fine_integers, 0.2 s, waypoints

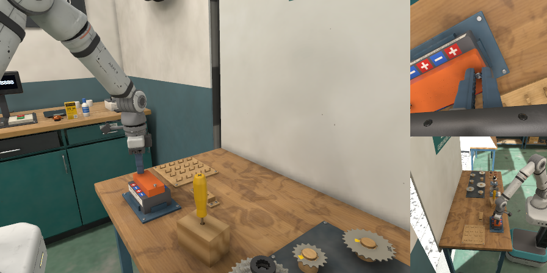R 433 347 96, 1 0 -100, 21 98 1, 8. Camera 319 -433 446, 39 87 -31, 91 -42 -3
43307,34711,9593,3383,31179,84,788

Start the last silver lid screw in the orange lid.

43399,34693,9423,11209,29279,58,0
